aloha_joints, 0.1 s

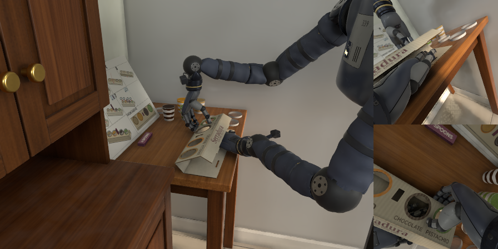R joints 38 27 -31 78 44 -102 32, 516 -229 846, -63 17 -76, 76 -10 -65, 46, tips 15 17 124, 21 78 126, 4 78 125, -12 79 122, -28 80 109. L joints 19 6 -68 81 -5 -22 40, 410 -189 753, 17 -44 -88, -65 62 -43, 29, tips 56 -104 74, 26 -143 97, 4 -153 103, -17 -144 98, -40 -123 85. Torso joints 739. Base. Camera 394 803 1302, 16 -90 -40, -99 -17 -1
[0.335, 0.111, -1.190, 1.420, -0.080, -0.386, 0.695, 0.31, 0.056, -0.104, 0.074, 0.026, -0.143, 0.097, 0.004, -0.153, 0.103, -0.017, -0.144, 0.098, -0.040, -0.123, 0.085, 0.664, 0.468, -0.536, 1.354, 0.776, -1.778, 0.566, 0.48, 0.015, 0.017, 0.124, 0.021, 0.078, 0.126, 0.004, 0.078, 0.125, -0.012, 0.079, 0.122, -0.028, 0.080, 0.109, 0.739, 0.000, 0.000, 0.000]

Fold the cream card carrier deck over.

[0.395, 0.109, -1.246, 1.361, 0.050, -0.408, 0.711, 0.31, 0.056, -0.104, 0.075, 0.026, -0.143, 0.097, 0.004, -0.154, 0.101, -0.019, -0.140, 0.103, -0.043, -0.103, 0.101, 0.658, 0.472, -0.533, 1.365, 0.777, -1.778, 0.568, 0.32, 0.016, 0.023, 0.123, 0.021, 0.078, 0.126, 0.004, 0.078, 0.125, -0.012, 0.079, 0.122, -0.028, 0.080, 0.109, 0.738, 0.000, 0.000, 0.000]
